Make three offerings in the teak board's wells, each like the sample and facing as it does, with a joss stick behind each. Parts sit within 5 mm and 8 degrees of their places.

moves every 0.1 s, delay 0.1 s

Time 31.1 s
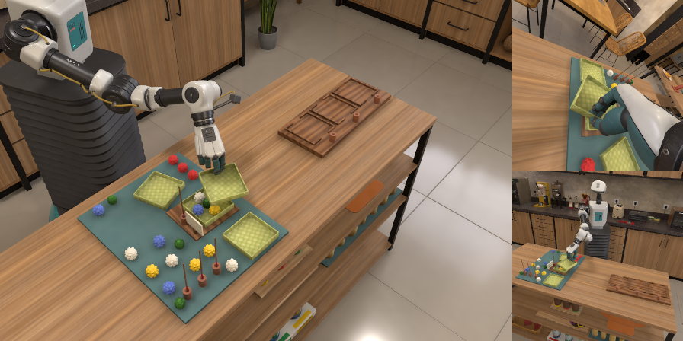C545 R472743502500600500530500405000t515538624i524551626m507553625r490543556l478542551e395718561

hold
B503503504
B509507511
B516512519
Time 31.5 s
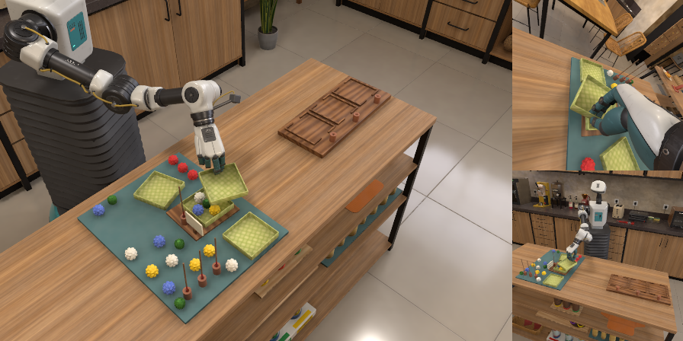C545 R472742503500600500531500405000t515538624i524551626m507553625r490543556l478542551e396718561

R503499503499500501500 B523518526
B529523533
R501499502 B533527539
B537531544
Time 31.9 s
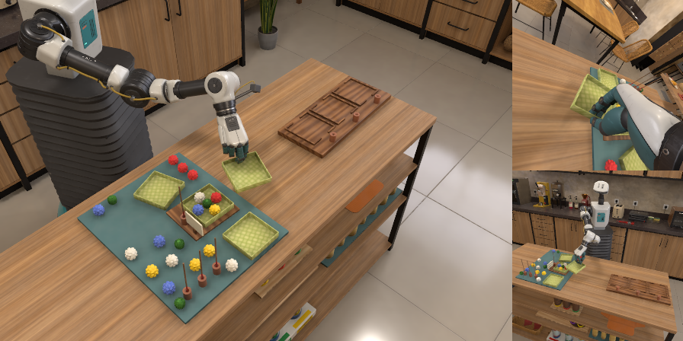C545 R491742517500600500537500407000t515538624i524551626m507553625r490543556l478542551e411717570

B540533548
B542535551
B544537554
Rt503511496i498494498m499495498 B545538554
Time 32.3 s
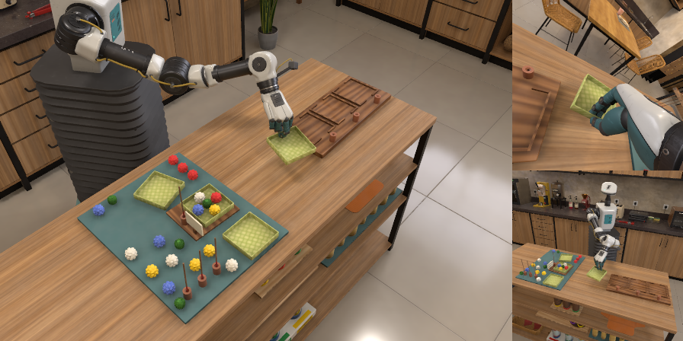C545 R525743547500600499550500413000t515538624i524551626m507553625r490543556l478542551e438718589

B545538554
B542536551
B540533548
B537530544
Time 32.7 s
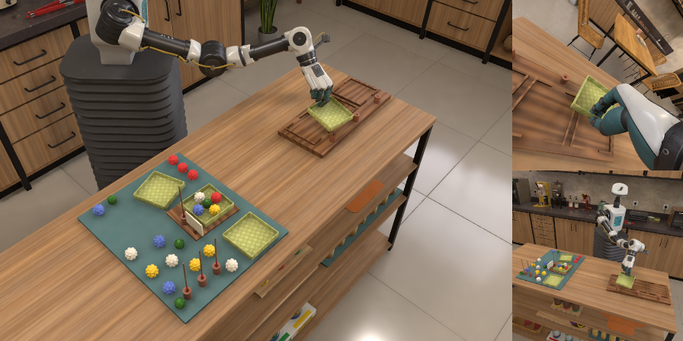C545 R558743587500600499562500422000t516539624i524552626m506553625r490543556l478542551e465718614

B533526539
B528523533
B522518526
B515513519
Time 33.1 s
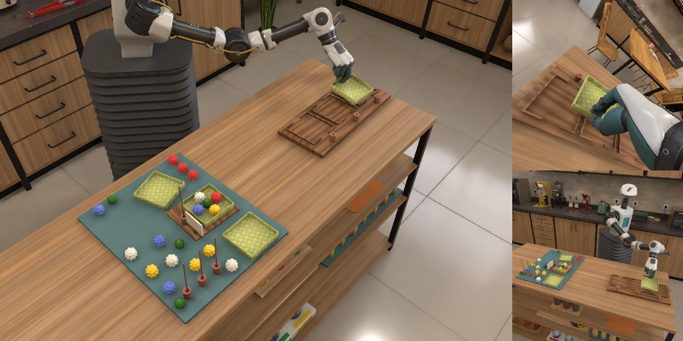C545 R578743619500600499571500430000t516539624i524552626m506553625r490543556l478542551e483718636

B509507511
hold
hold
hold
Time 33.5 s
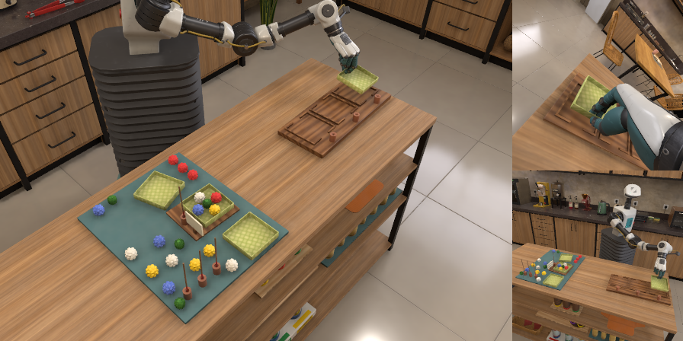C545 R583742631500600499574499432000t516539624i524552626m506553625r490543556l478542551e488718644

hold
hold
hold
hold
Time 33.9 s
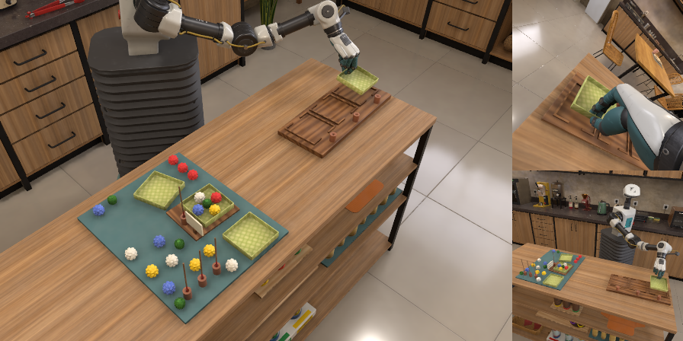C545 R583743630500600499574500432000t516539624i524552626m506553625r490543556l478542551e488718643

hold
hold
hold
R497504507500499500500
R496510513
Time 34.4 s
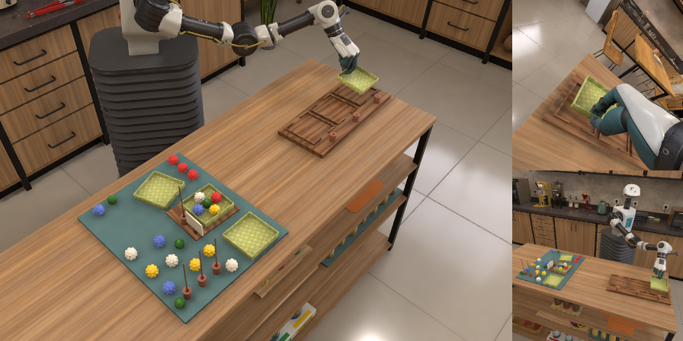C545 R583743630500600499574500432000t516539624i524552626m506553625r490543556l478542551e488718643

R496514512501499500500
R498513505t502510497
R499511500
R499506500
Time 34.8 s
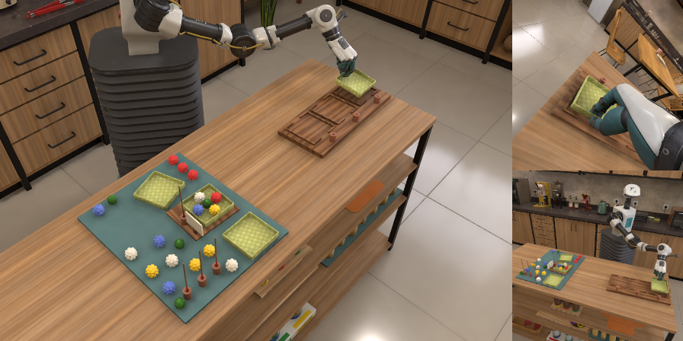C545 R583749634500600500574500433000t516538624i524552626m506553625r490543556l478542551e486720645

hold
R498499501
hold
hold
hold
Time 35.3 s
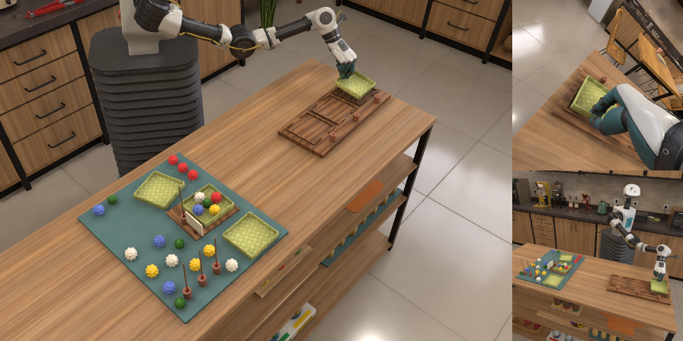C545 R582750634500600500574500433000t515538624i524551626m506552625r490543556l478542551e486721645

hold
R498498500
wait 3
R500496499504501495500
R500495498508503491500
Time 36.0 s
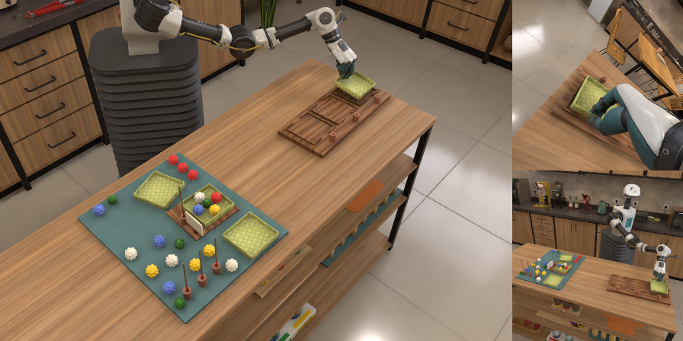C545 R582750634500600500574500433000t515538624i524551626m506552625r490543556l478542551e486722645

R500500498507502493500
R499507499503501497500
R499513499500500500500
R498515498499500501500
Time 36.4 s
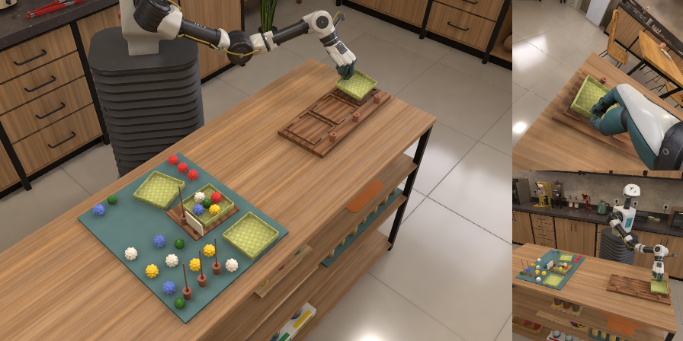C545 R583751633509599509573500431000t515538624i524551626m506552625r490543556l478542551e484726643

R498512499496500504500
R499508501493500506500
R500505504494500505500t500511497
R500504504496500503500
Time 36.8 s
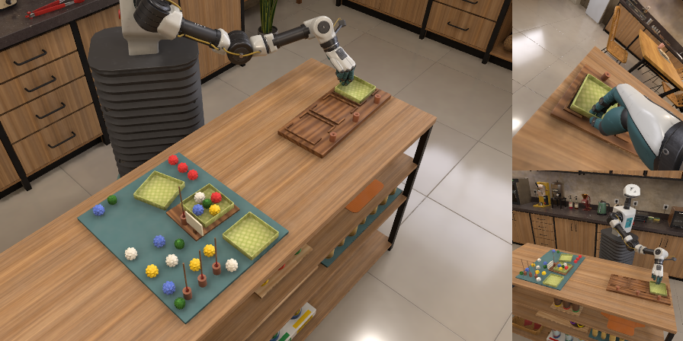C545 R583757632503600503573500431000t516538624i524551626m506552625r490543556l478542551e484725643

R499502503498500502500
hold
hold
R499498501t501508497i499495498m500497498
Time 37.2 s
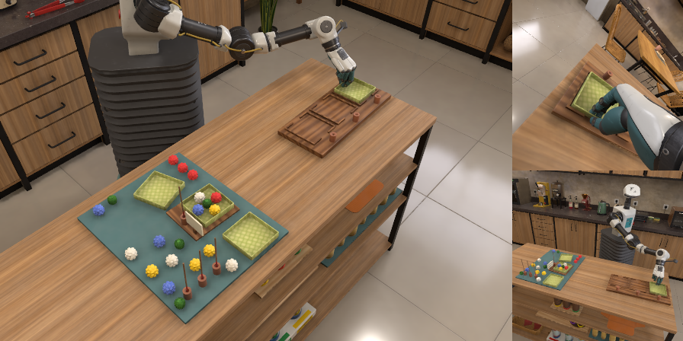C545 R583759633500600500573500431000t515538625i524551626m506552625r490543556l478542551e485723644

R499499501t500503499i500498499m500499499
Rt500499500i500501500m500501500
Rt500497500i500503500m500503500
R499498500t500495500i500505500m500505500
